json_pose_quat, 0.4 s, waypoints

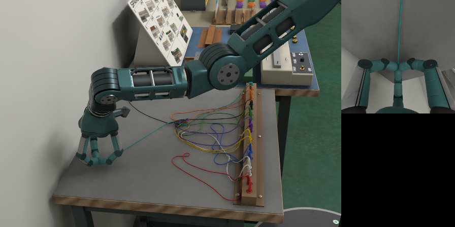R 643 214 15, 12 21 -97, -51 85 12, 2, tips 0 -10 136, 9 5 136, -6 4 135. Base. Camera 290 979 677, 17 -82 -54, -99 -16 -6
{"arm": {"position": [0.643, 0.214, 0.015], "rotation": [0.086, -0.261, 0.958, 0.088], "gripper": 0.002, "thumb": [0.000, -0.010, 0.136], "index": [0.009, 0.005, 0.136], "middle": [-0.006, 0.004, 0.135]}, "base": [0.000, 0.000, 0.000]}

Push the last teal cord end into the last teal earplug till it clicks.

{"arm": {"position": [0.642, 0.214, 0.122], "rotation": [0.086, -0.261, 0.957, 0.088], "gripper": 0.000, "thumb": [0.000, -0.005, 0.133], "index": [0.001, 0.001, 0.131], "middle": [-0.001, 0.001, 0.131]}}
